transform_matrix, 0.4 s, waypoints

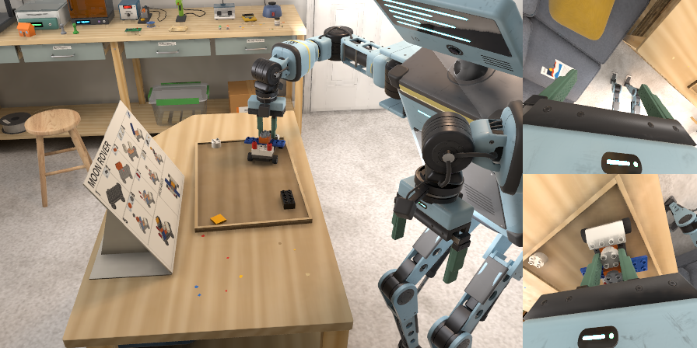R 352 -523 897, 1 0 -100, -75 66 0, 30. L 496 284 1080, 0 0 -100, 0 -100 0, 110. Camera 1013 702 1628, -39 -75 -54, -88 47 -2
right matrix: -0.663 -0.748 0.008 0.352 -0.748 0.663 0.004 -0.523 -0.008 -0.004 -1.000 0.897; gripper: 0.030
left matrix: 1.000 0.000 0.001 0.496 0.000 -1.000 -0.002 0.284 0.001 0.002 -1.000 1.080; gripper: 0.110

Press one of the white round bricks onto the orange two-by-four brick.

right matrix: -0.664 -0.748 -0.001 0.351 -0.748 0.664 0.005 -0.524 -0.003 0.004 -1.000 0.897; gripper: 0.022
left matrix: 1.000 0.002 0.001 0.497 0.002 -1.000 -0.001 0.283 0.001 0.001 -1.000 1.080
